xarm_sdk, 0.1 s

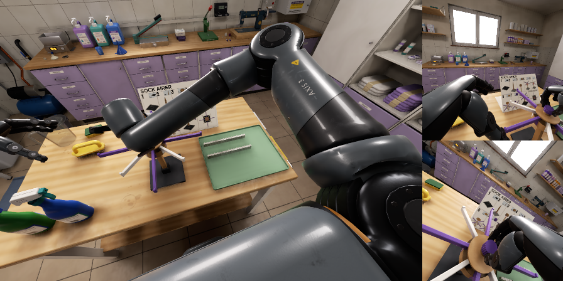R 539 68 285, 0 1 -100, 96 -27 0, 21, tips 16 28 123, 25 68 125, 6 63 124, -14 42 56. L 538 334 378, 7 -69 -72, -99 7 -16, 96, tips 17 13 122, 29 -106 123, 6 -107 125, -18 -107 121. Base. Head -20 52. Camera 121 -25 716, 58 -21 -78, -34 -94 0
right.set_servo_cartesian([538.9, 68.2, 285.0, 180.0, -0.7, 74.6])
right.set_gripper_position(183)
right.move_thumb(15.9, 28.1, 122.9)
right.move_index(25.4, 67.9, 124.8)
right.move_middle(5.6, 62.7, 123.6)
right.move_ring(-13.5, 42.4, 56.2)
left.set_servo_cartesian([538.4, 333.6, 378.1, -167.8, -42.7, -102.3])
left.set_gripper_position(850)
left.move_thumb(16.9, 12.6, 122.0)
left.move_index(29.1, -106.0, 123.5)
left.move_middle(5.6, -106.9, 124.6)
left.move_ring(-18.0, -107.0, 121.0)
base.move(0.0, 0.0, 0.0)
head.move(-20.0, 51.6)

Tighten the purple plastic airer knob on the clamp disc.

right.set_servo_cartesian([538.1, 68.6, 285.8, 179.9, -0.2, 50.6])
right.set_gripper_position(54)
right.move_thumb(21.9, 59.2, 109.9)
right.move_index(23.4, 47.6, 117.7)
right.move_middle(5.6, 49.9, 117.6)
right.move_ring(-13.4, 42.4, 56.1)
left.set_servo_cartesian([538.6, 333.2, 378.0, -167.8, -42.7, -102.3])
base.move(0.2, 0.0, 0.0)
